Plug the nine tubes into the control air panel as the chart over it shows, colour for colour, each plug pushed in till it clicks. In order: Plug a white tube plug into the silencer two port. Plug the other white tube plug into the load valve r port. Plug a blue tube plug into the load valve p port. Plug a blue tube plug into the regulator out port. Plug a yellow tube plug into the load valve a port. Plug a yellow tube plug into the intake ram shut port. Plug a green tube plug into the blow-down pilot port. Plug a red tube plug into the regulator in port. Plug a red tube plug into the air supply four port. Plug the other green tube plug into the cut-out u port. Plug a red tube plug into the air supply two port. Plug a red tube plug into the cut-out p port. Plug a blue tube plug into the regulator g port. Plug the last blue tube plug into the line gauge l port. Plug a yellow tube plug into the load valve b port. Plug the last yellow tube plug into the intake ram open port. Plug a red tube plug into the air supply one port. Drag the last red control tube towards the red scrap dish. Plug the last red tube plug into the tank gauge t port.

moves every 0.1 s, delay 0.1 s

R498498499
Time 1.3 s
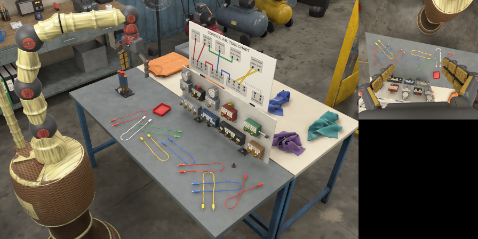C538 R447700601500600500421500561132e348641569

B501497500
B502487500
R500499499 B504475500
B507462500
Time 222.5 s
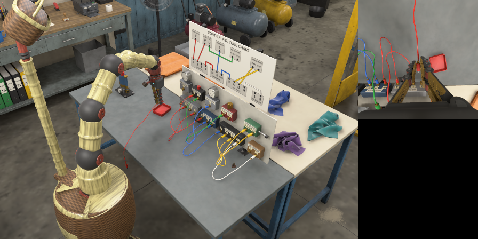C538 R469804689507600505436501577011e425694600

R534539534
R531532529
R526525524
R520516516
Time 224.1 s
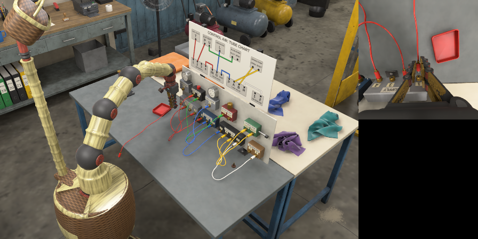C538 R487824706508599506436500577011e436715615

R503498500
R504498502
R505498502
R505499502
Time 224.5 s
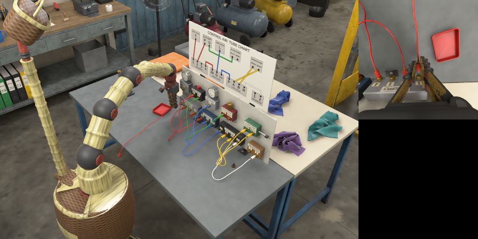C538 R488824708508599506436500577011e437717616

R505499502
R505498502
R505497502
R505498502
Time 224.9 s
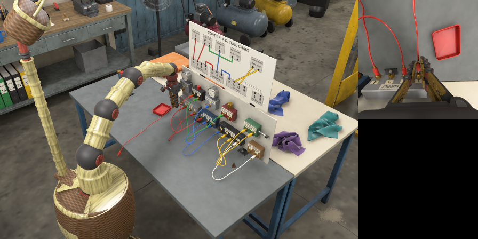C538 R490824709508599506436500577011e438719617

R505497502
R506497503
R507497504
R508497505
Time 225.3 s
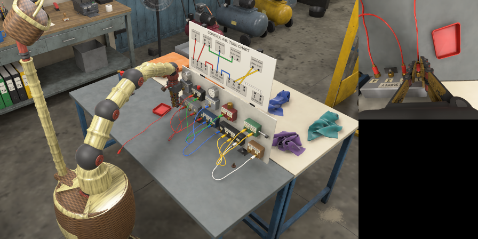C538 R491824710507600505436500577011e439721618

hold
R506497503
hold
hold
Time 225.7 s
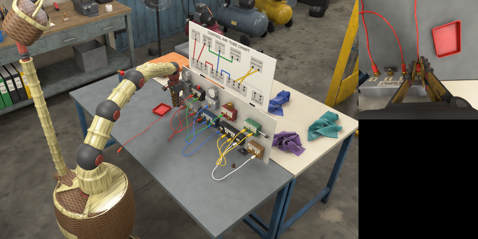C538 R492824711507600505436500577011e440722619

R502497500
R500497498
hold
R500497498
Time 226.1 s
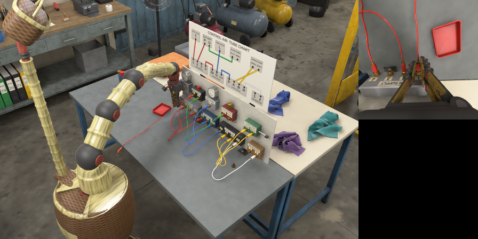C538 R492824711508600506436500577011e439721618

hold
hold
R500497498501500499510
R500497498501500499507
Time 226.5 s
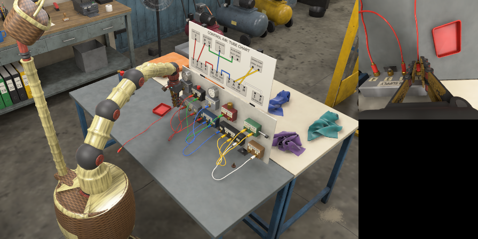C538 R492824711508599507436500577011e439720618

hold
R500497498500501500500
hold
hold
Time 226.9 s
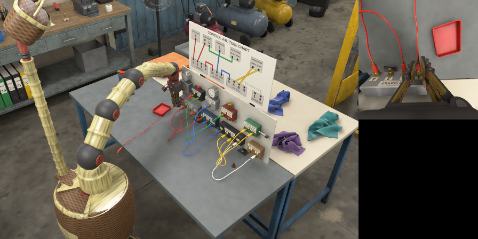C538 R492823710508599507437500577018e439720617

R496495496
R490489490
R478482481
R465479470
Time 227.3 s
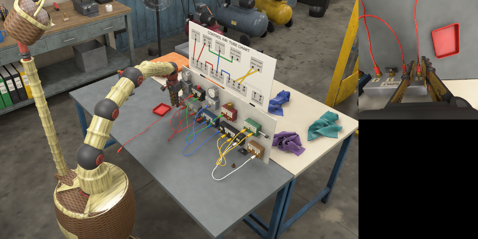C538 R486819706509599507437500577018e436714614

R455482462500497500500
R450487457499492501500
R452494459499483501500
R459498465498472501500
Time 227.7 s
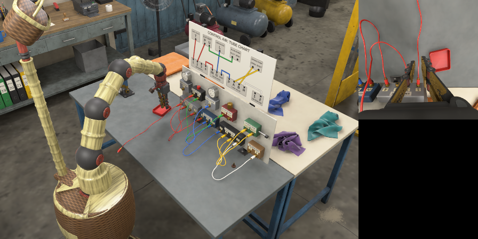C538 R469815691508599508428500570018e424696601

R468501471498464501500
R475502477497461502500
R478503480497460502500
R480502481498460501500
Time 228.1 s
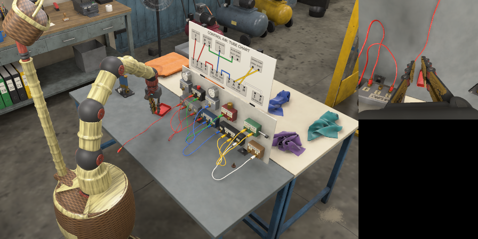C538 R457816681503600508403501523018e420690594

R479502480498461501500
R479501480498461500500
R480501481498461500500
R481502481499461500500
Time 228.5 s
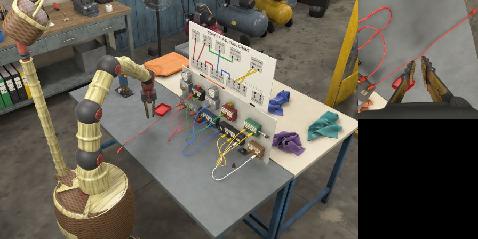C538 R449818674499600507405501468018e417687590

R480502480498461500500
R480502480498460499500
R479501481499460499500
R480502480499461500500
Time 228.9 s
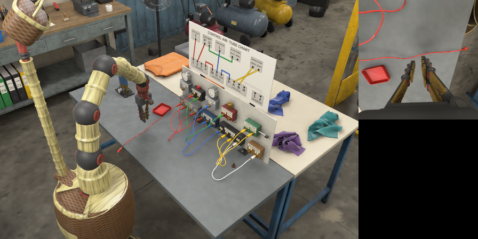C538 R440819666497600503437501422018e413685586

R480501480499461500500
R480502481499461499500
R480502481499461499500
R480502481499461499500
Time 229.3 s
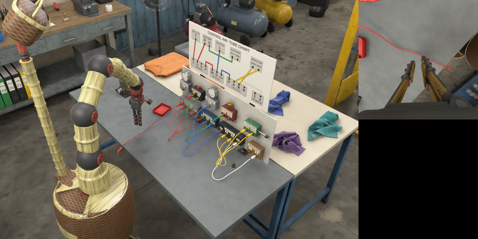C538 R432821659498600500488500401018e409683583

R480501480500461499500
R480502480500461499500
R480505481500461499500
R481511481500461499500
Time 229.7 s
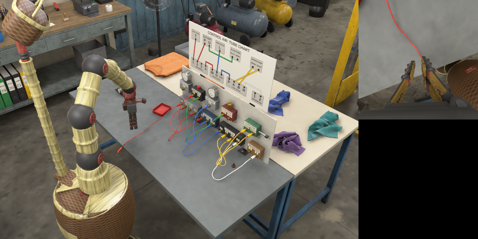C538 R424823651500600500543500409018e405681578

R484521484500468500500
R489531489500478500500
R494533494500488500500
R498525497
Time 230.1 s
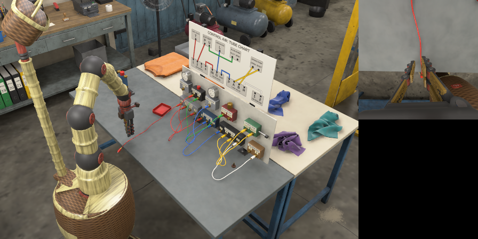C538 R418834647501600499571499429018e404684582

R500513498
hold
R500499498501500500500
hold
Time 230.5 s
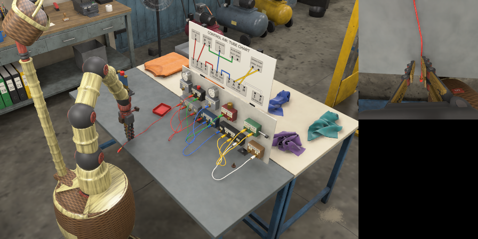C538 R418838647501600500571499430018e404686584

hold
R501499498
R502501497500501500500
R503502496500502500500
R503503495500503500500
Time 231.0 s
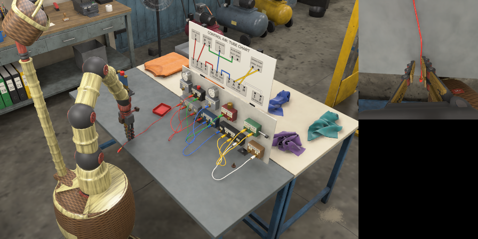C538 R419839646501600500571500429018e405686584

R503503495
R502503495500502500500
R502502496500502500500
R502503497500502500500
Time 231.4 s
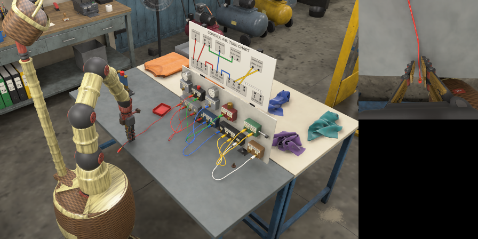C538 R420841645500600500568499427018e405687584

R501504498
R501505498
R500504499
R500503499
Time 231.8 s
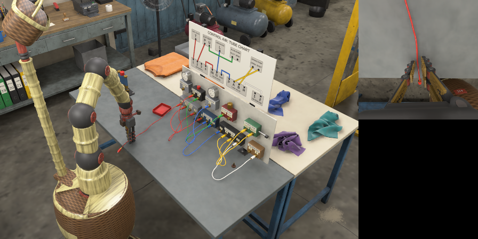C538 R420843644500600500568499426018e406688586

R500498499
hold
hold
hold
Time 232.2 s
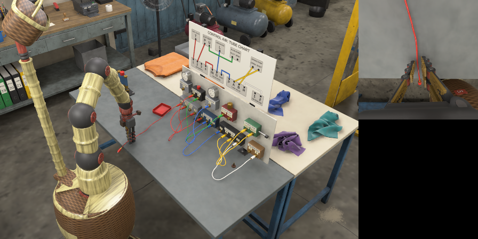C538 R420843644500600500568499426018e406688586

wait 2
R500499499500500500482
hold
R500500499
R501501499
hold
R501501498
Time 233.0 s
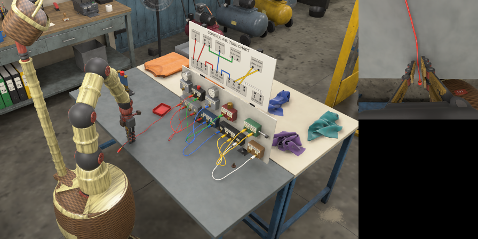C538 R420843645500600500568500426010e406688586

hold
hold
hold
hold
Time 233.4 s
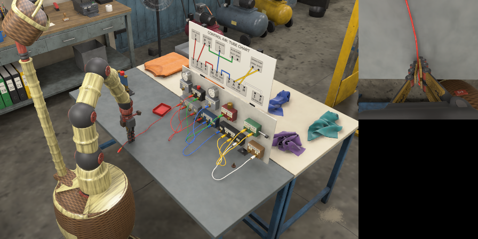C538 R420843645500600500568500426002e406688586

hold
R500490498
R500479499500501500500
R499466506501504500500
